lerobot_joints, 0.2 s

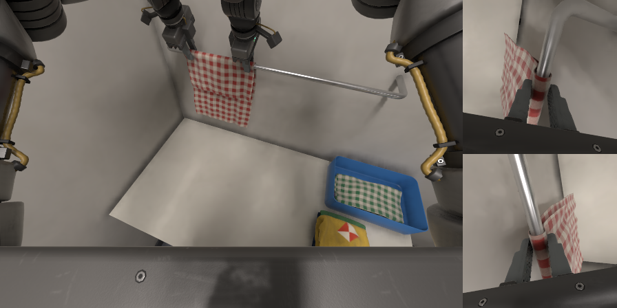R joints 121 -8 -123 63 -72 19 91, 676 -56 461, 39 -16 -90, -84 34 -43, 22. L joints 115 8 -119 53 -60 24 31, 754 141 462, 39 -16 -91, 84 -34 42, 23. Torso joints 855. Base. Head 0 56. Camera 121 0 759, 56 0 -83, 0 -100 0
{"right_j1.pos": 121.2, "right_j2.pos": -8.1, "right_j3.pos": -123.0, "right_j4.pos": 63.0, "right_j5.pos": -71.7, "right_j6.pos": 18.9, "right_j7.pos": 91.2, "right_grip.pos": 20, "left_j1.pos": 114.6, "left_j2.pos": 8.0, "left_j3.pos": -119.0, "left_j4.pos": 52.5, "left_j5.pos": -59.7, "left_j6.pos": 23.9, "left_j7.pos": 30.7, "left_grip.pos": 21, "t1.pos": 855.1, "forward.pos": 0.0, "left.pos": 0.0, "turn_left.pos": 0.0, "pan.pos": 0.0, "tilt.pos": 56.0}

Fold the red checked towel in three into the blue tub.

{"right_j1.pos": 121.2, "right_j2.pos": -7.9, "right_j3.pos": -123.0, "right_j4.pos": 63.0, "right_j5.pos": -71.6, "right_j6.pos": 18.8, "right_j7.pos": 91.0, "right_grip.pos": 17, "left_j1.pos": 114.5, "left_j2.pos": 7.6, "left_j3.pos": -119.2, "left_j4.pos": 51.9, "left_j5.pos": -59.7, "left_j6.pos": 24.3, "left_j7.pos": 30.5, "left_grip.pos": 19, "t1.pos": 855.1, "forward.pos": -0.1, "left.pos": 0.0, "turn_left.pos": 0.0, "pan.pos": 0.0, "tilt.pos": 56.0}
